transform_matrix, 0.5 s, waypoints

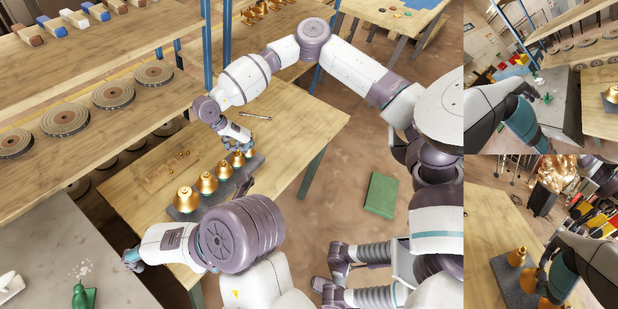R 647 -159 128, -1 0 -100, -98 -17 1, 0, tips 22 43 133, 28 71 136, 9 55 79. L 593 399 437, 0 -1 -100, -97 -24 0, 119, tips 21 14 152, 30 -130 154, 6 -130 154. Base. Camera 445 544 992, 20 -61 -77, -94 -34 3
right matrix: 0.174 -0.985 -0.006 0.647 -0.985 -0.174 -0.005 -0.159 0.004 0.006 -1.000 0.128; gripper: 0.000; thumb: 0.022 0.043 0.133; index: 0.028 0.071 0.136; middle: 0.009 0.055 0.079
left matrix: 0.243 -0.970 0.003 0.593 -0.970 -0.243 -0.008 0.399 0.009 -0.001 -1.000 0.437; gripper: 0.119; thumb: 0.021 0.014 0.152; index: 0.030 -0.130 0.154; middle: 0.006 -0.130 0.154
base: 0.000 0.000 0.000

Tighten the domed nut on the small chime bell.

right matrix: 0.017 -1.000 -0.006 0.646 -1.000 -0.017 -0.007 -0.158 0.006 0.007 -1.000 0.127; thumb: 0.028 0.064 0.122; index: 0.031 0.051 0.123; middle: 0.009 0.056 0.079
left matrix: 0.244 -0.970 0.003 0.593 -0.970 -0.244 -0.008 0.399 0.008 -0.001 -1.000 0.437
